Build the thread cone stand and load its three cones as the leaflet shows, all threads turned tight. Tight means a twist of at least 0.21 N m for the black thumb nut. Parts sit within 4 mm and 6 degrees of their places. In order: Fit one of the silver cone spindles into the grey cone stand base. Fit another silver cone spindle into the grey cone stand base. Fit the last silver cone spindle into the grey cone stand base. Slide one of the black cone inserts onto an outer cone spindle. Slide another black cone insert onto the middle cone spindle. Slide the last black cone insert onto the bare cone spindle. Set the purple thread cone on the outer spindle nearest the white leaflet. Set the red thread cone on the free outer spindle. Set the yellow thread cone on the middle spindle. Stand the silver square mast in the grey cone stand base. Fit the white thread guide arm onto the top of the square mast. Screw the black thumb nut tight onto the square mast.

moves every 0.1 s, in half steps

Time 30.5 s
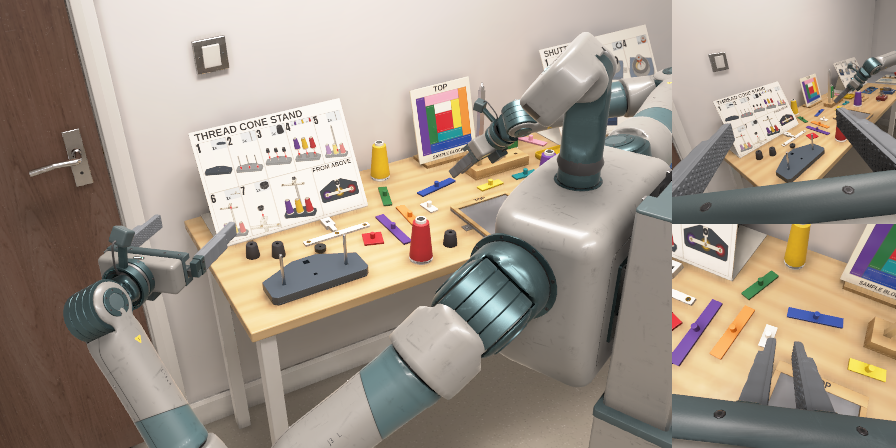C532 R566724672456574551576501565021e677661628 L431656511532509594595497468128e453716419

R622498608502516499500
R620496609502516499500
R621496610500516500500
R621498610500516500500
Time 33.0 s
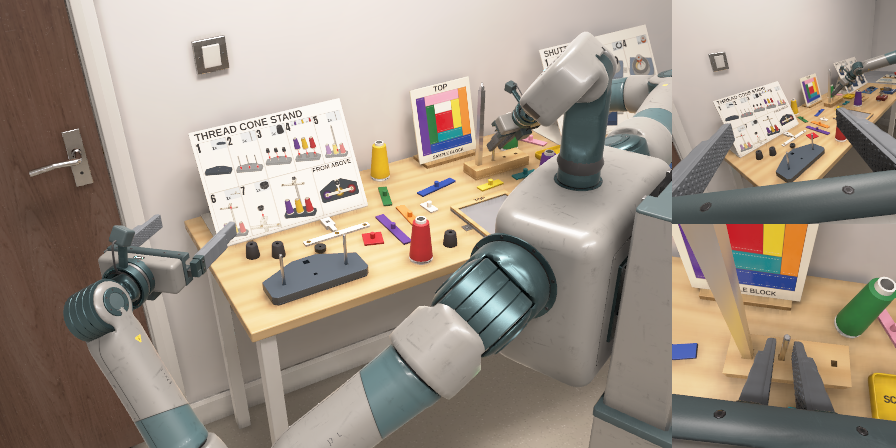C532 R598738728473575560591500541021e675663630 L431656511532510594595497468128e453716419

R491524521
hold
R499502503
R499498498500500500479
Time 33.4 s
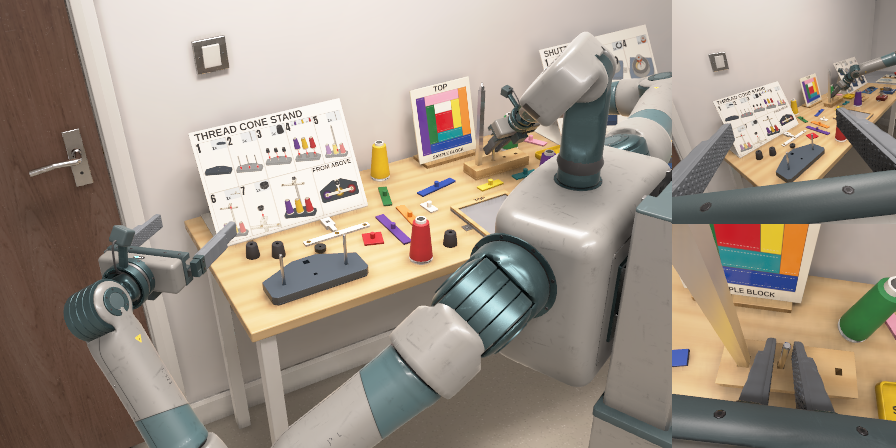C532 R597741731473575561591500541021e672665631 L431656511532510594595497468128e453716419

R499498498
hold
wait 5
R498498497
hold
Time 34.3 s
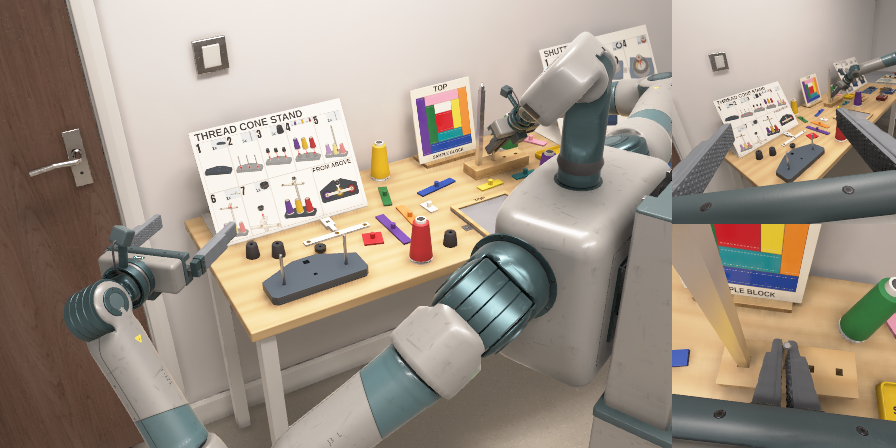C532 R597741731473575560591500541006e672665631 L431656511532510594595497468128e453716419

hold
hold
R498474497
R498448497
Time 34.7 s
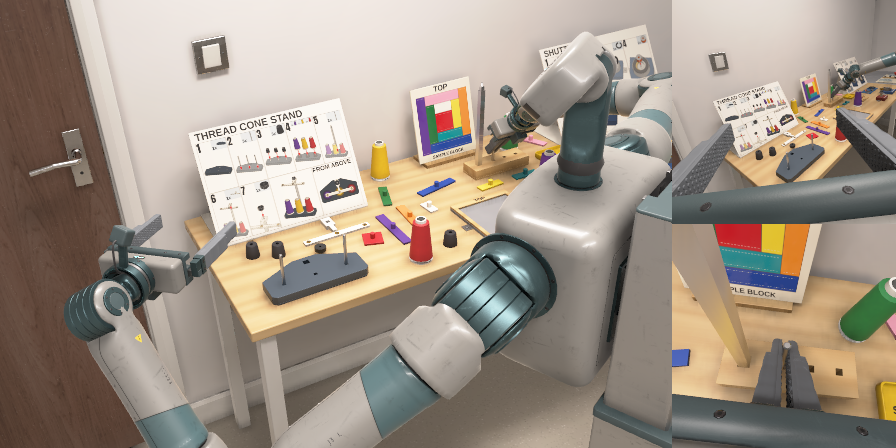C532 R597740731473575560591500541006e672665631 L431656511532510594595497468128e453716419

R498420497
R501404495
R511392487500498500500
R524382477
